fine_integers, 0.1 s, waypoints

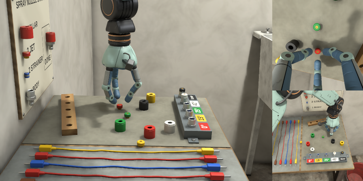R 462 -306 37, -1 0 -100, 100 3 -1, 29, tips 0 -22 147, 19 11 147, -20 12 147. Camera 229 575 373, 19 -92 -33, -98 -21 2
46199,-30625,3692,-21851,-22484,33,2892,0,-2249,14674,1904,1131,14655,-1958,1158,14659

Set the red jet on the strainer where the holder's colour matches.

46189,-30641,3303,-21857,-22490,23,2668,0,-1991,14672,1707,987,14653,-1761,1014,14657
